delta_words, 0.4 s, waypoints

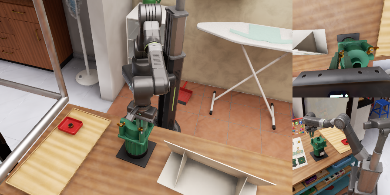R -6 780 666, 0 100 0, -92 0 39, 14. Base. Camera 1037, 1 67 74, 100 -2 0

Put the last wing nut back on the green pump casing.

R down 2 tipaway 0 close 13 B500500500
